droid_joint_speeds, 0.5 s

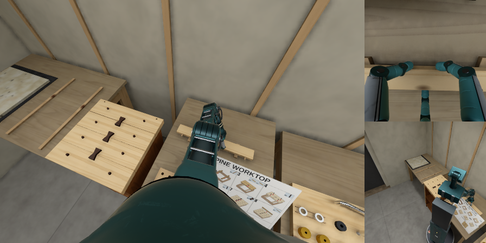R joints 19 51 17 -31 -93 -49, 507 -209 33, 0 0 -100, 82 58 0, 67, tips 0 -38 151, 30 17 151, -47 27 153. Torso joints 773. Base. Camera 103 -4 837, 58 -3 -82, -6 -100 0

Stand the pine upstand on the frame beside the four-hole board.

[-0.03, 0.09, 0.32, -0.07, -0.31, -0.30, 0.65, 0.000, 0.011, -0.001, -0.014, -0.007, -0.005, 0.013, -0.007, -0.004, 0.000, 0.000, 0.000, 0.000]
